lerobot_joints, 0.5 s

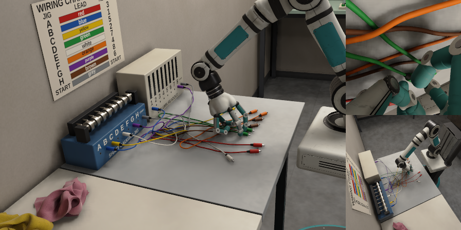R joints -14 20 114 8 75 -169, 399 120 9, -50 1 -87, -87 1 50, 35, tips 0 28 100, 26 -8 108, 14 20 146, -15 19 147, -26 -9 108. Torso joints 544. Camera -70 1227 666, 50 -75 -43, -85 -52 -8
{"j1.pos": -14.2, "j2.pos": 20.0, "j3.pos": 113.7, "j4.pos": 7.8, "j5.pos": 75.2, "j6.pos": -168.8, "grip.pos": 22, "thumb_x.pos": 0.0, "thumb_y.pos": 27.9, "thumb_z.pos": 99.8, "index_x.pos": 25.5, "index_y.pos": -7.9, "index_z.pos": 108.2, "middle_x.pos": 14.4, "middle_y.pos": 19.9, "middle_z.pos": 146.3, "ring_x.pos": -14.7, "ring_y.pos": 19.3, "ring_z.pos": 146.5, "little_x.pos": -26.2, "little_y.pos": -8.7, "little_z.pos": 108.3, "t1.pos": 543.7}

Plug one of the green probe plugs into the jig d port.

{"j1.pos": -14.2, "j2.pos": 20.0, "j3.pos": 113.7, "j4.pos": 7.7, "j5.pos": 75.2, "j6.pos": -168.8, "grip.pos": 3, "thumb_x.pos": 0.0, "thumb_y.pos": 27.9, "thumb_z.pos": 99.9, "index_x.pos": 25.7, "index_y.pos": -7.9, "index_z.pos": 108.3, "middle_x.pos": 0.6, "middle_y.pos": 1.7, "middle_z.pos": 135.7, "ring_x.pos": -0.1, "ring_y.pos": 1.3, "ring_z.pos": 135.9, "little_x.pos": -26.0, "little_y.pos": -8.6, "little_z.pos": 108.8, "t1.pos": 543.7}
